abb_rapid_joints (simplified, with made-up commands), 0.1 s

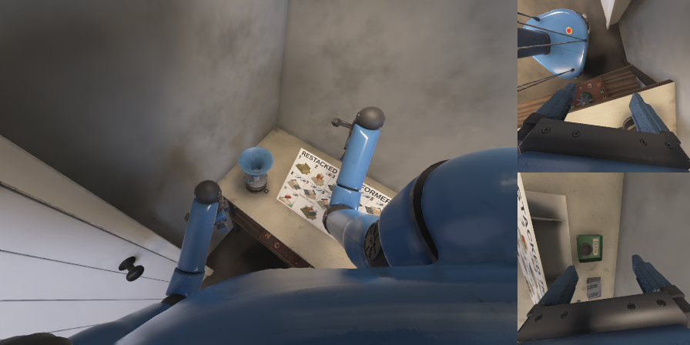R joints 36 21 107 -3 -109 95, 484 -525 298, 24 -23 -94, 69 -64 33, 94. L joints -28 2 110 0 -112 -58, 396 44 171, 0 0 -100, 100 7 0, 94. Torso joints 826. Base. Head -17 57. Camera 97 -21 918, 52 -16 -84, -30 -96 0
T_ROB_R: MoveAbsJ [36.4,20.6,107.3,-2.6,-108.9,95.2], v10, fine, tool0;
T_ROB_R: g_MoveTo 93.6;
T_ROB_L: MoveAbsJ [-28.5,2.2,110.0,0.0,-112.2,-57.8], v10, fine, tool0;
T_ROB_L: g_MoveTo 93.7;
Set_torso [825.8];
Set_base [0.0,0.0,0.0];
Set_head [-17.2,57.2];

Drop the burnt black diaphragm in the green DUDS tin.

T_ROB_R: MoveAbsJ [33.2,16.1,118.9,-5.0,-110.0,96.8], v500, fine, tool0;
T_ROB_L: MoveAbsJ [-28.4,2.1,110.1,0.0,-112.2,-57.8], v10, fine, tool0;
T_ROB_L: g_MoveTo 94.0;
Set_base [-0.1,0.1,0.0];
